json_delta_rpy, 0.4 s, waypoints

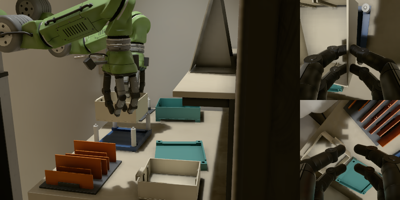R 518 -231 205, -1 0 -100, -72 69 0, 12, tips 18 -14 147, 18 14 146, -18 14 146, -18 -14 146. L 446 132 153, -2 -24 -97, 5 97 -24, 0, tips 19 5 146, 18 -7 146, -18 -7 146, -18 6 145. Base. Camera 794 -1053 447, -23 94 -25, 97 23 -2

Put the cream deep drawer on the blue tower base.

{"right": {"position": {"x": -0.5, "y": 0.0, "z": 0.3}, "thumb": {"thumb_x": 0.0, "thumb_y": -0.1, "thumb_z": 0.6}, "index": {"index_x": 0.0, "index_y": 0.3, "index_z": 0.1}, "middle": {"middle_x": 0.0, "middle_y": 0.3, "middle_z": 0.1}, "ring": {"ring_x": 0.0, "ring_y": -0.3, "ring_z": 0.1}}, "left": {"position": {"x": -3.4, "y": -0.6, "z": -33.6}, "rotation": {"roll": 1.6, "pitch": -0.2, "yaw": -0.8}, "thumb": {"thumb_x": 0.0, "thumb_y": -24.5, "thumb_z": -15.4}, "index": {"index_x": 0.0, "index_y": 36.9, "index_z": -27.0}, "middle": {"middle_x": 0.0, "middle_y": 37.8, "middle_z": -26.7}, "ring": {"ring_x": 0.0, "ring_y": -33.9, "ring_z": -23.9}}}
